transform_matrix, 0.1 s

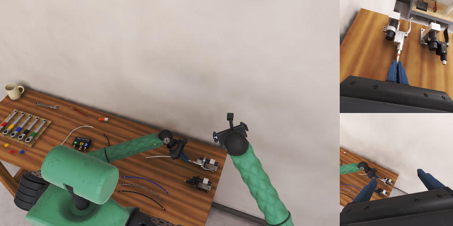R 615 -355 1418, 74 23 -63, 52 -79 33, 110. L 727 -149 890, 1 -64 -77, -100 -1 0, 4. Camera -238 -424 2480, 61 24 -76, 37 -93 0
right matrix: 0.419 0.521 0.744 0.615 0.568 -0.789 0.232 -0.355 0.708 0.325 -0.627 1.418; gripper: 0.110
left matrix: 0.010 -1.000 0.006 0.727 -0.770 -0.012 -0.638 -0.149 0.638 0.002 -0.770 0.890; gripper: 0.004

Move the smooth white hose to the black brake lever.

right matrix: 0.419 0.520 0.745 0.614 0.569 -0.789 0.231 -0.354 0.708 0.327 -0.626 1.418
left matrix: 0.009 -1.000 0.006 0.726 -0.768 -0.011 -0.640 -0.128 0.640 0.001 -0.768 0.892; gripper: 0.000
